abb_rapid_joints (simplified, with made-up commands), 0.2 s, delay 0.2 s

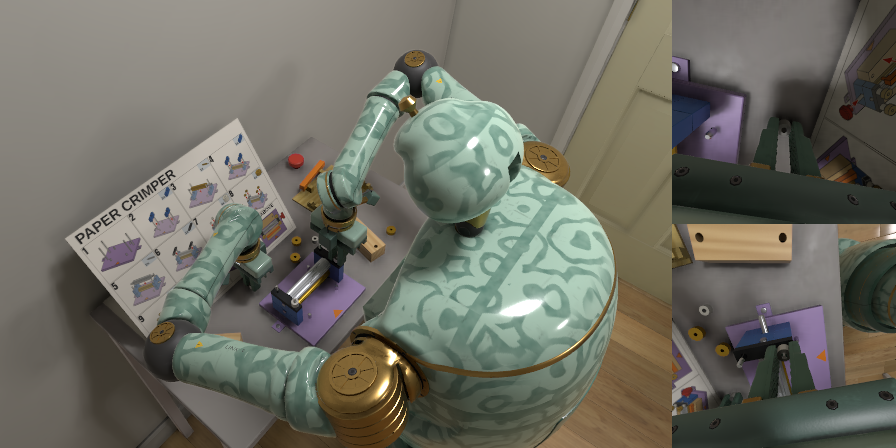R joints 107 23 -109 124 110 -85 36, 352 -57 97, 0 2 -100, -100 0 0, 13. L joints 80 22 -89 89 103 -101 9, 492 74 16, 0 0 -100, 100 -1 0, 14. Torso joints 286. Base. Camera -37 448 996, 39 -50 -78, -78 -62 1
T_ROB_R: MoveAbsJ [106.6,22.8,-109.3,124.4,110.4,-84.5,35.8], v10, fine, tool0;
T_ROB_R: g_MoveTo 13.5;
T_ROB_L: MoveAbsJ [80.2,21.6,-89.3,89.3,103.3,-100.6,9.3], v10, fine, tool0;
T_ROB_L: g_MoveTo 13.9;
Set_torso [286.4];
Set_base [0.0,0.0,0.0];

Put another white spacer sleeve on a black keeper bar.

T_ROB_R: MoveAbsJ [106.0,22.7,-109.6,124.2,109.4,-84.3,35.8], v20, fine, tool0;
T_ROB_R: g_MoveTo 6.7;
T_ROB_L: MoveAbsJ [79.9,21.6,-89.3,89.1,102.9,-100.4,9.1], v10, fine, tool0;
T_ROB_L: g_MoveTo 7.1;
Set_base [0.1,0.1,0.0];
